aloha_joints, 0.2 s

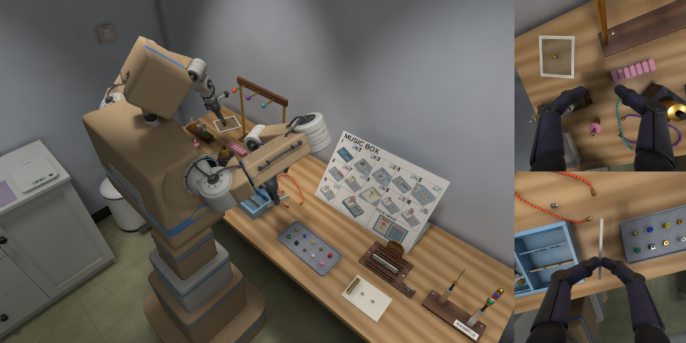R joints 108 20 -118 135 -71 -11 -51, 305 -213 120, 18 -8 -98, -31 -95 2, 0, tips 0 -8 145, 0 7 146. L joints 112 38 -123 102 -59 -5 -135, 481 303 153, 32 1 -95, -27 -96 -10, 44, tips 0 30 146, 0 -30 146. Torso joints 526. Base. Camera -309 -797 1069, 49 54 -69, 71 -70 -4
[1.958, 0.666, -2.148, 1.776, -1.034, -0.081, -2.359, 0.35, 0.000, 0.030, 0.146, 0.000, -0.030, 0.146, 1.893, 0.354, -2.057, 2.362, -1.247, -0.200, -0.888, 0.00, 0.000, -0.008, 0.145, 0.000, 0.007, 0.146, 0.526, 0.000, 0.000, 0.000]

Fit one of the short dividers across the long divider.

[1.958, 0.667, -2.148, 1.777, -1.034, -0.080, -2.360, 0.34, 0.000, 0.030, 0.146, 0.000, -0.030, 0.146, 1.886, 0.106, -2.057, 2.307, -1.197, -0.211, -0.857, 0.00, 0.000, 0.009, 0.136, 0.000, -0.020, 0.131, 0.525, 0.000, 0.000, 0.000]
